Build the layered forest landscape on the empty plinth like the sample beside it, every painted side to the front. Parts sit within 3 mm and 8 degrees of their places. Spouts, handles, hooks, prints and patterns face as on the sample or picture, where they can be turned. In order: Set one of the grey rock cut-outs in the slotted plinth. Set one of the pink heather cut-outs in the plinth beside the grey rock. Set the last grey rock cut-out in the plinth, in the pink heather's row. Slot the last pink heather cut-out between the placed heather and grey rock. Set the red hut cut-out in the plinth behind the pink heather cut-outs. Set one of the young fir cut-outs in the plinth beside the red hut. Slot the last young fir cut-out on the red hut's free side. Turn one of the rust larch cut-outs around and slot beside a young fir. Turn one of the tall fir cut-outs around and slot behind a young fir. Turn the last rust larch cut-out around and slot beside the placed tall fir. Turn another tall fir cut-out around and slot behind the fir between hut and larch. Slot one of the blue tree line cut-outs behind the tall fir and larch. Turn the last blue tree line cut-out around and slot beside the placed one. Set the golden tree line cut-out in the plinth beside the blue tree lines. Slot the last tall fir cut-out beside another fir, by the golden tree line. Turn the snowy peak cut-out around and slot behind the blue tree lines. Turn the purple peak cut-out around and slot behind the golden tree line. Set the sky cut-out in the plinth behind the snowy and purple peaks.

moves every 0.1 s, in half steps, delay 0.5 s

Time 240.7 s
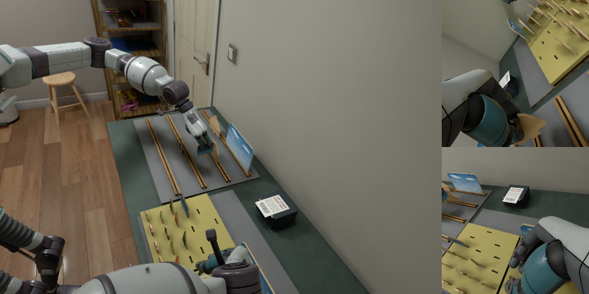C538 R508667333444576533577534553019t521538653i530578654m506578654e423579256 L498682470538591513453508588000t521453653i530433655m505431655e372619547

L496502373499580503500e609524401
L498500373500580500500i499512495m501506497e612518388
L499504375500578500500e608514376
L497506377501574502500e603506367
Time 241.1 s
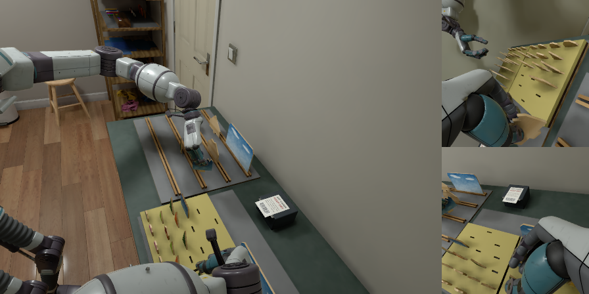C538 R508667333444576533577534553019t521538653i530578654m506578654e423579256 L496682445539592491505508600000t521453653i530433655m505431655e387625538

L498520392501566502500e587508370
L498540415503552501500e563514388
L499558444503534501500e539522417
L499568469502518499500e517526448
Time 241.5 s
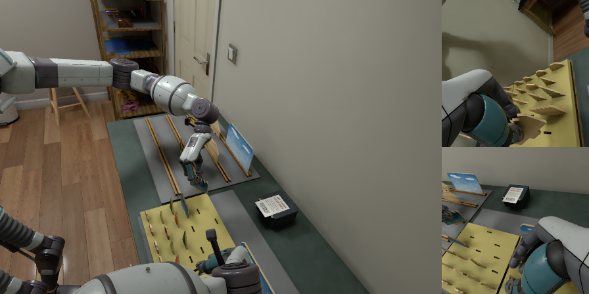C538 R508667333444576533577535553019t521538653i530578654m506578654e423579256 L495682419528592471557508582000t521453653i530433655m506431654e408630519

L498560488500508500500e505524475
L499540498
L498522501
hold
